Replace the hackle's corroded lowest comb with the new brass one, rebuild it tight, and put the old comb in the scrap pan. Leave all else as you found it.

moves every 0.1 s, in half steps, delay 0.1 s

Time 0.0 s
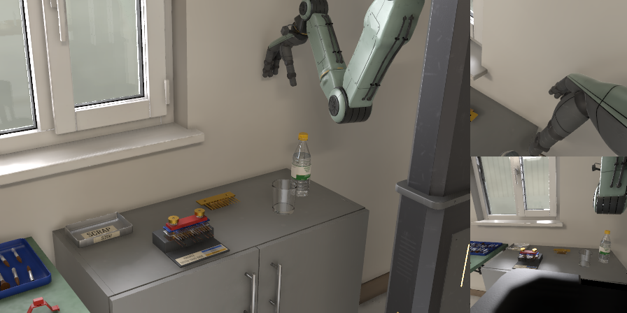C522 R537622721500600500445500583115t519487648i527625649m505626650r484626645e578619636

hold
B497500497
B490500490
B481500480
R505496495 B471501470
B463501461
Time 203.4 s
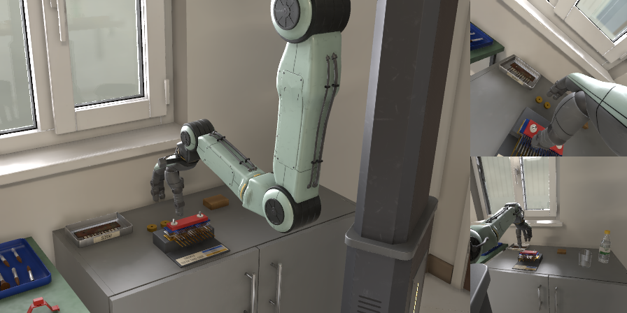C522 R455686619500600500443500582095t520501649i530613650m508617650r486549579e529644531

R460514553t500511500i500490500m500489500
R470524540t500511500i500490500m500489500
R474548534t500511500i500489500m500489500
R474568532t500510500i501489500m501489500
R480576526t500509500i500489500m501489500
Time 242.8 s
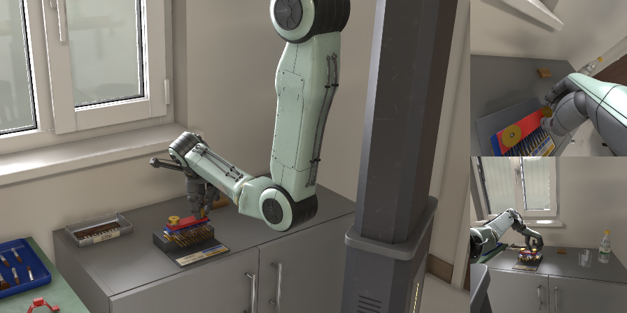C522 R477695623500600500548500588020t517536648i531575650m508575650r486551568e525644534

R498500501498552499500t504510498i499495499m499495498
R498500501498528499500t501502500i500499500m500499500r500499500
R499500502t501499500i500501500m501500500
Rm501501500
Rt502500500i500502500
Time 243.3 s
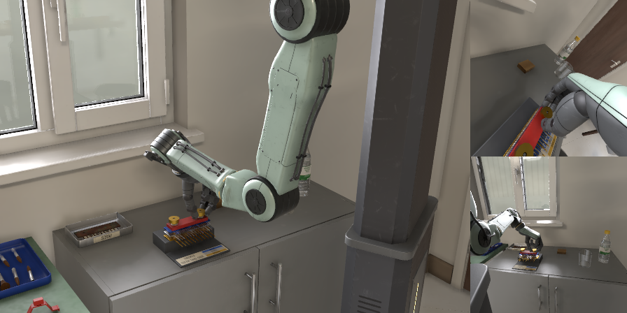C522 R477695623500600500571500570023t515533648i531575650m509576650r486551567e520643539

Rt501500500m500501500
Rt501497500i500504500m500504500
Rt503494500i500507500m499508500r500499505
Rt503494500r500497507
Rt502498500m500503500r500497508
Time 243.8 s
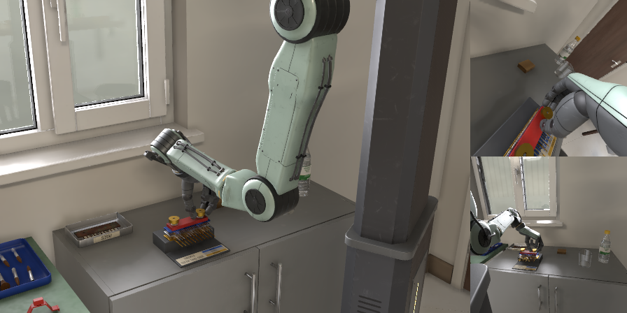C522 R477695624500600500571500570034t518529648i531582650m508582650r487550570e520643539

Rr500499507
hold
Rr500501503
hold
Rr500500501
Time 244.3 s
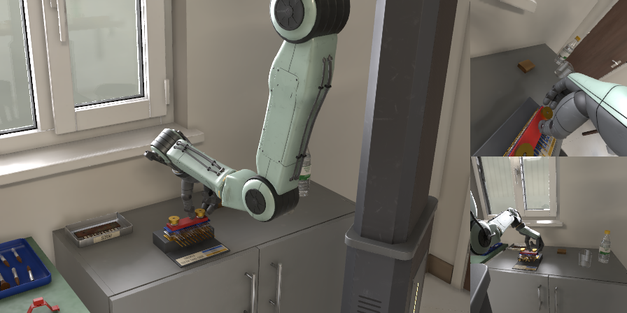C522 R477695624500600500571500570037t519528648i531584650m509584650r487548579e520643539

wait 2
R500488500t501497500i499503500m500503500
R503472503t501494500i499507500m500507500
R512456510500496500500t500491500i500509500m500510500
R521446514500490500500t500491500i500509500m500509500
R528446518500480500500
